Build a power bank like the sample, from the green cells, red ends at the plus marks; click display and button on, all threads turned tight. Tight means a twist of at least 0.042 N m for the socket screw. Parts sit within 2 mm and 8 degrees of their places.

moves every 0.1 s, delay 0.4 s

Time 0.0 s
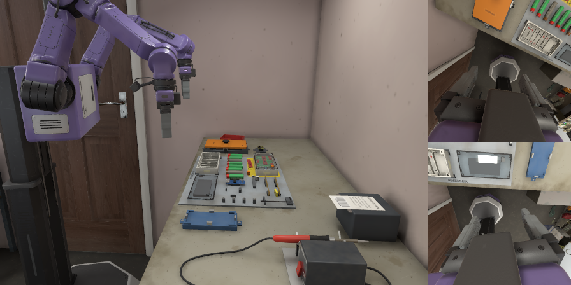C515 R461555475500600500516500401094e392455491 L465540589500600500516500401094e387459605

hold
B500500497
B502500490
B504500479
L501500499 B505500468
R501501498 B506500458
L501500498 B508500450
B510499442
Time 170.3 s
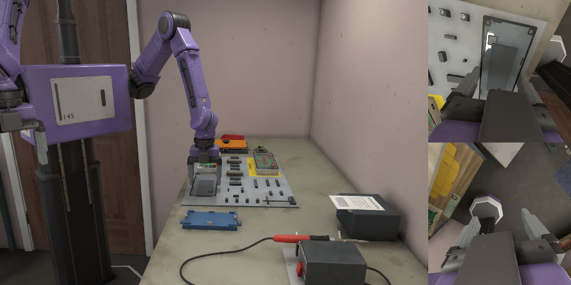C515 R394555399500600500430500428094e365455464 L490600488500600500400500505083e463472520

L504498564500500501497
L503500565501500500497
L503500565501500500497
L503500565501500500497
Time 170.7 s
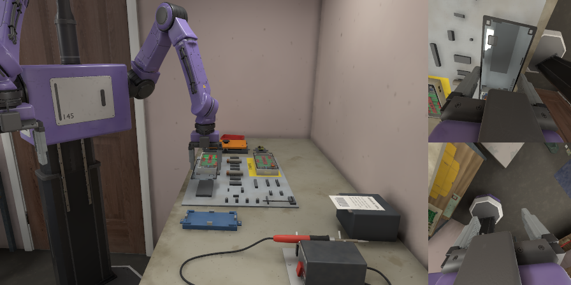C515 R393555399500600500430500428094e365455464 L491592503500600499400501505083e461464533

L503500564501500500497
L503503559501500500497
L503507549501500500497
L503512534
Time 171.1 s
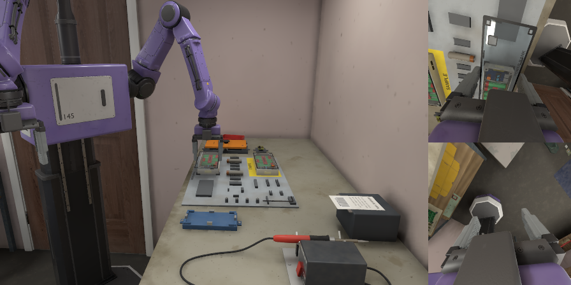C515 R393555399500600500430500428094e365455464 L492592526500600499400500505083e462461548

L502515519
L501515508
L501511503
L501506501
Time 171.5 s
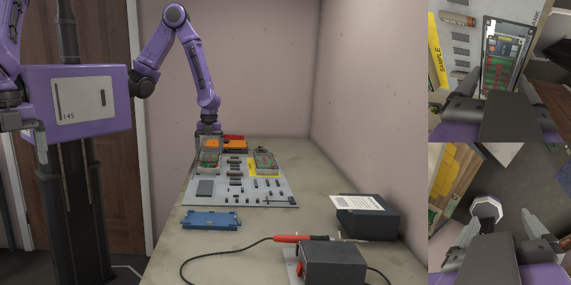C515 R394555399500600500430500428094e365455464 L493594544500600499400500505083e463462559

L500503500
hold
hold
hold
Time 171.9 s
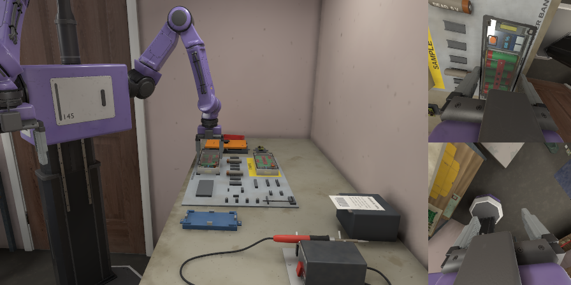C515 R394555399500600500430500428094e365455464 L493598546500600500400500505083e467464558

L500501500
L499502500
L499504500
L499504500
L500504500
hold
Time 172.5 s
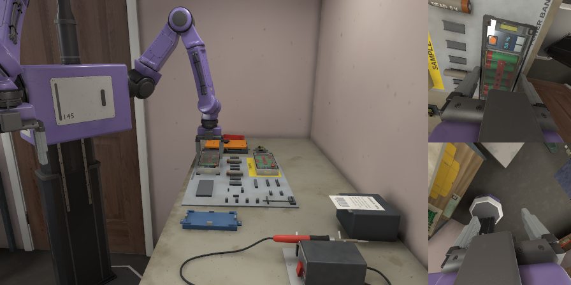C515 R394555399500600500430500428094e365455464 L493599546500600500400500505083e467465557

L500502500
hold
hold
L501502500
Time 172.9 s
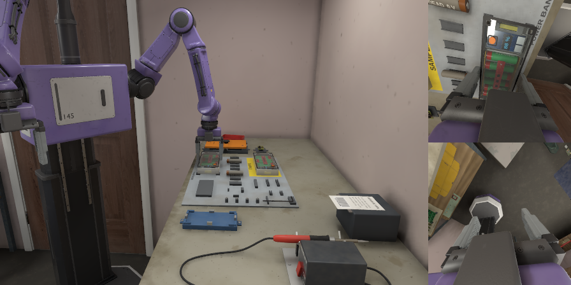C515 R393555399500600500430500428094e365455464 L493600546499600500400499505083e468466557

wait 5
L500501500
hold
hold
L501501500
hold
L501501500500500499497
hold
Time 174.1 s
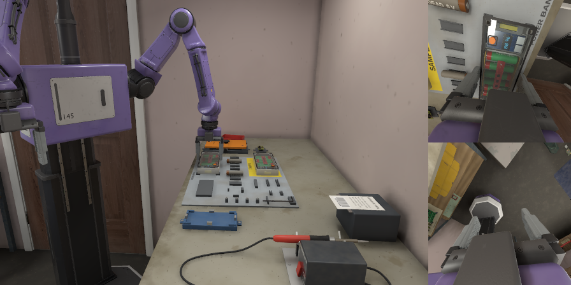C515 R393555399500600500430500428094e365455464 L493600546499600500400499505083e468466557

hold
hold
L500502500
L500501500
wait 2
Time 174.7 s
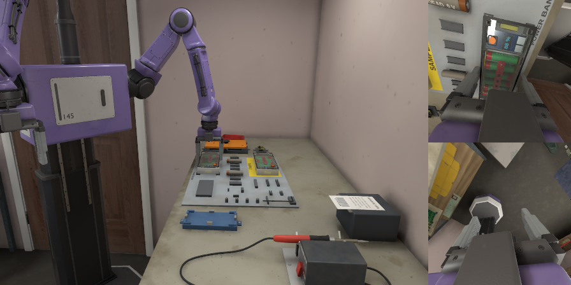C515 R393555399500600500430500428094e365455464 L493600546500600501400500505083e468466556

L500501500500500500510
L500501500500500500506
hold
hold
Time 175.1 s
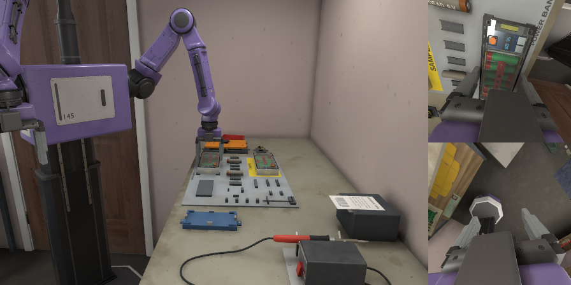C515 R393555399500600500430500428094e365455464 L493601546500600500400500505083e469466557

L500497500
L500494500
L500488500
L500482499500499500500
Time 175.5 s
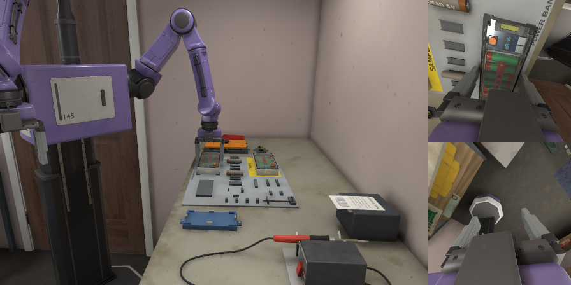C515 R394555399500600500430500428094e365455464 L493601546500600500400500505089e469466556

L501479492500495500495
L503480482500489500500
L506485468500480500490
L508492455500471500500
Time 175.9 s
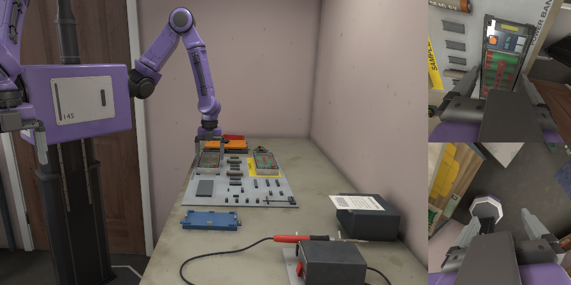C515 R394555399500600500430500428094e365455464 L493598546500600500400500505089e466464558

L510498445500465500490
L510500440500462500500e498507446
L510500438499461500489
L510500437499461500500
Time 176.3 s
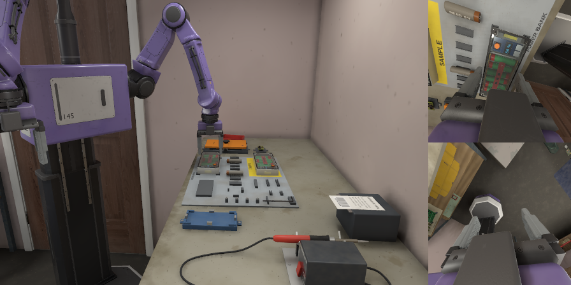C515 R393555399500600500430500428094e365455464 L494592539500600500401500488074e462461552

L510500437499461500490
L510501438499461500500
L510501438499460500490
L511500438499460499500
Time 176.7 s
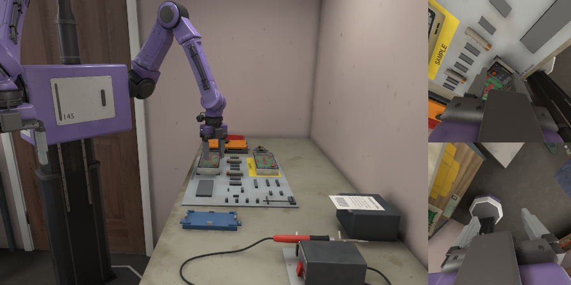C515 R394555399500600500430500428094e365455464 L498591518500600501417501445053e460464533

L511500438500460499490
L510500437500461500500
L509502440499463500492e496526470
L509505446499466500500e504525480
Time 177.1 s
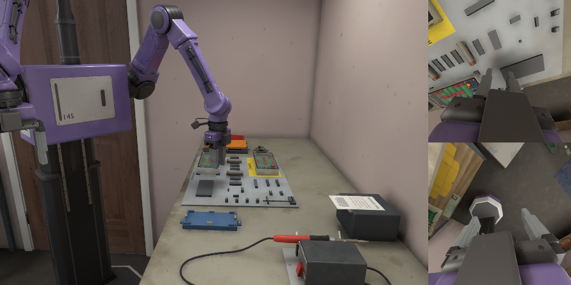C515 R394555399500600500430500428094e365455464 L502592496500600501452501412033e456470516

L508512458499473499500e509524485
L506520472499481499500e510525487
L503524484499489499500
L502522493
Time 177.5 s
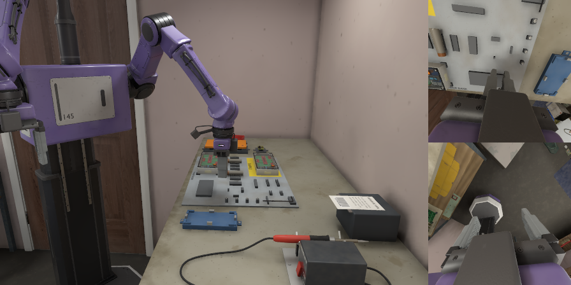C515 R393555399500600500430500428094e365455464 L505592474500600501498501400015e454480504

L501514498500498500497
L501507500
hold
hold
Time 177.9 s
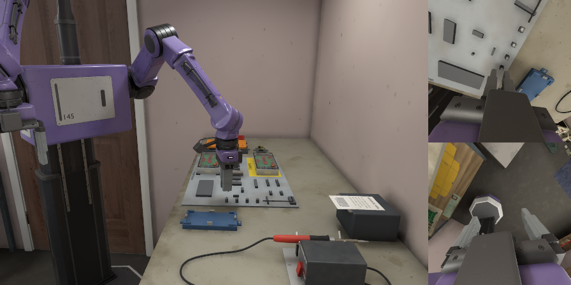C515 R394555399500600500430500428094e365456464 L507599464500600500520500402015e457488500

hold
hold
hold
L500503500
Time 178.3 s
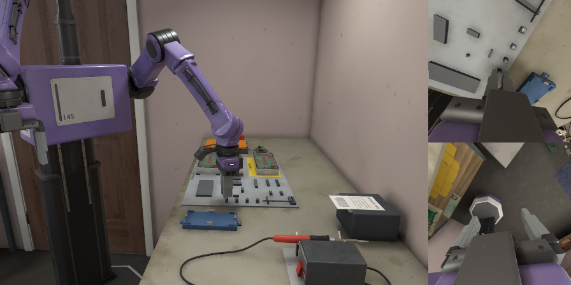C515 R393555399500600500430500428094e365456464 L507601464500600501521501402012e458489499

L500507500
L500508500
L500506500
hold
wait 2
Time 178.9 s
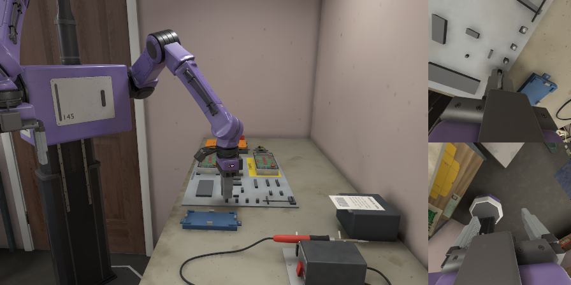C515 R393555399500600500430500428094e365456464 L507603464500600501521501402012e458490499

L500500500500500500488
hold
hold
hold
hold
